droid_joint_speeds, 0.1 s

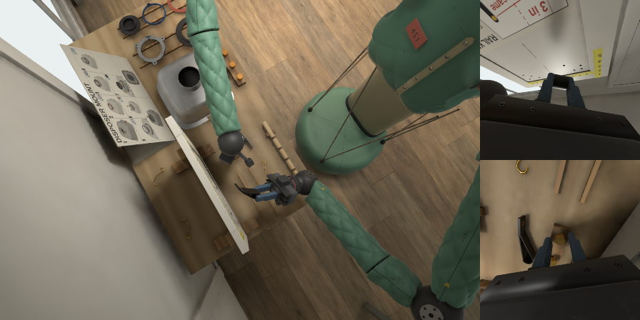R joints 77 35 -109 104 72 -68 134, 690 -96 45, 0 0 -100, 87 50 0, 32. L joints 69 42 -115 116 -70 -87 82, 707 92 266, 84 -24 49, -10 82 56, 25. Torso joints 782. Base. Camera 769 112 1261, -7 -14 -99, -86 51 -1

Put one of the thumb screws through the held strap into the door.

[-0.01, 0.00, 0.00, -0.01, -0.01, 0.01, 0.00, 0.71, 0.00, 0.00, 0.00, 0.00, 0.00, 0.00, 0.00, 1.00, 0.000, 0.000, 0.000, 0.00]
